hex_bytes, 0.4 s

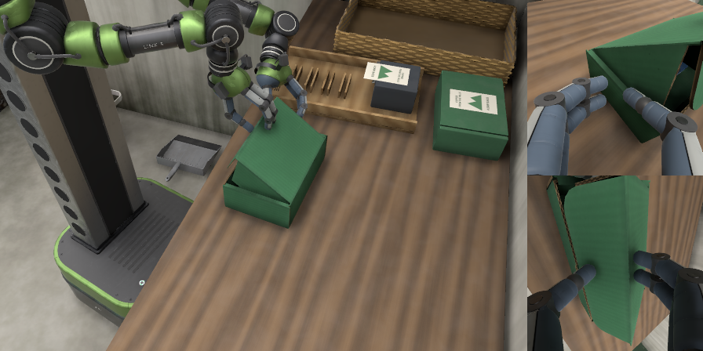R -14 721 808, 52 82 -23, 75 -57 -33, 42, tips 0 -31 145, 12 28 147, -12 28 147. L 65 779 900, 38 48 -79, -90 -1 -44, 17, tips 0 18 145, 12 -17 147, -12 -17 147. Base. Camera 1687, 0 74 67, 100 0 0

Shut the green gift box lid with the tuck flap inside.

80A7778C877A804808C8480082F7FB8007E17F78007DE8018018037FB800800800DB9800800800800800800800800800800800800
